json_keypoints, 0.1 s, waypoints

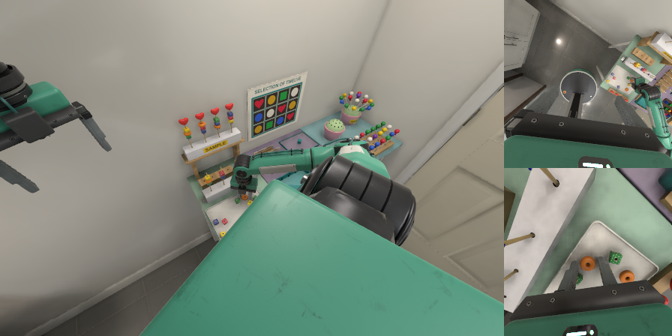R 416 -437 22, 0 0 -100, -91 -41 0, 39. L 498 -58 526, 0 0 -100, 0 -100 0, 110. Camera 102 -66 775, 39 -53 -75, -80 -59 0
{"right": {"points": [416.6, -437.0, 142.0, 442.9, -424.6, 21.9, 389.4, -448.8, 22.1]}, "left": {"points": [498.5, -58.4, 646.3, 498.2, -123.1, 526.2, 498.2, 6.9, 526.5]}}

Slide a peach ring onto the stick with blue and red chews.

{"right": {"points": [416.4, -436.6, 137.8, 443.2, -424.4, 17.8, 389.7, -448.8, 17.8]}, "left": {"points": [497.8, -58.2, 645.7, 497.6, -123.1, 525.6, 497.6, 6.9, 525.8]}}
